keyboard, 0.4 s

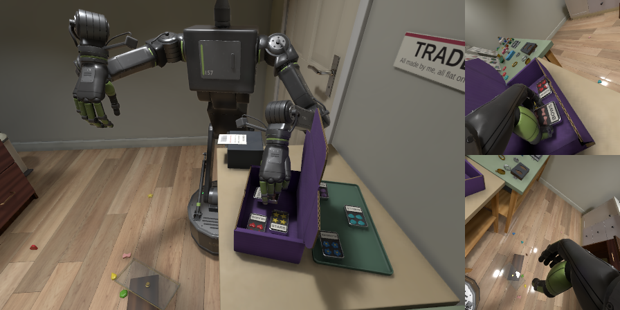R -336 268 576, 3 97 24, -13 24 -96, 36, tips 15 21 124, 21 72 125, 4 72 125, -12 73 122, -28 75 109. L 95 439 452, 3 100 -1, 22 0 98, 26, tips 15 -18 124, 15 -72 125, 6 -45 63, -10 -43 56, -22 -42 51. Base. Camera 481, 0 56 83, 100 0 0

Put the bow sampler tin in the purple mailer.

L> f19 x15
